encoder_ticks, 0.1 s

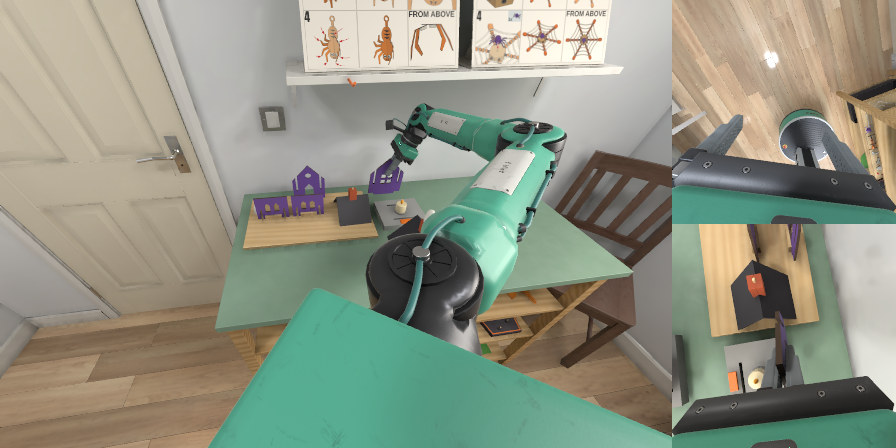R joints 78 110 -91 62 -55 73 -89, 272 -887 162, 41 16 -90, 55 -83 10, 6. L joints 113 54 -100 94 -76 98 -140, 598 343 321, 0 0 -100, 0 -100 0, 110. Torso joints 641. Base. Head -64 41. Camera 90 -78 620, 33 -68 -66, -90 -44 0
2938,3298,1013,2758,1418,2884,1038,6,3331,2666,914,3119,1182,3162,452,110,641,0,0,2048,1318,2518

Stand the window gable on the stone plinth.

2952,3328,965,2755,1438,2884,989,0,3331,2665,914,3118,1182,3162,451,110,640,0,0,2048,1318,2518
